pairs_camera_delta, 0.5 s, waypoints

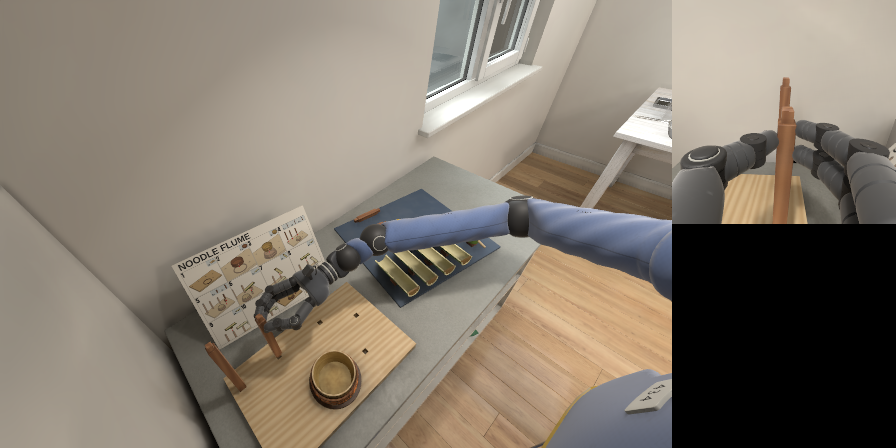R -168 237 741, -76 55 -36, -64 -50 58, 15, tips 0 -17 176, 15 20 178, -15 20 177. Base. Camera 1678, -7 -72 -69

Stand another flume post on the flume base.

position x=+2 y=+12 z=+14 rotation rx=-0.3 ry=-0.4 rz=+0.5 grip=-15 thumb thumb_x=+0 thumb_y=+14 thumb_z=-6 index index_x=+0 index_y=-12 index_z=-4 middle middle_x=+0 middle_y=-11 middle_z=-4 | base forward=+0 left=+0 turn_left=+0.0
